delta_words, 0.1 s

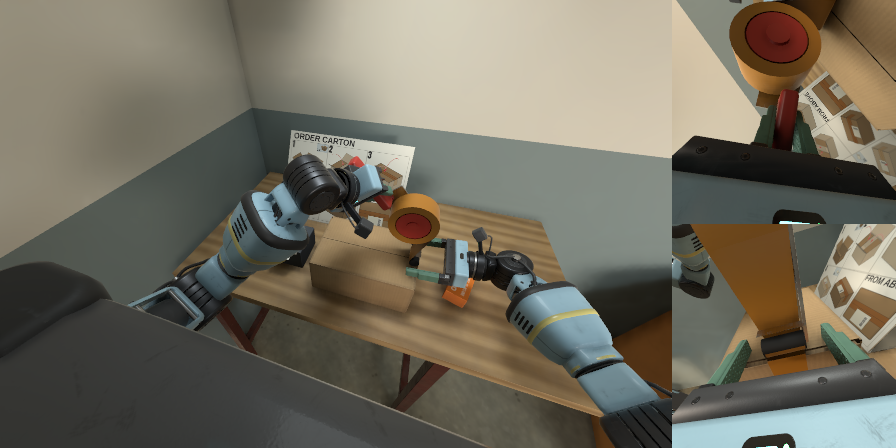R 198 485 391, -93 15 34, 34 0 94, 98. L 100 320 430, 66 50 56, -70 68 23, 22. Base. Camera 611, 0 69 72, 100 0 0

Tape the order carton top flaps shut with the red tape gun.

R down 9 near 1 tipnear 1 tipright 1 L left 37 down 7 away 14 tipleft 1 close 10 B500500500
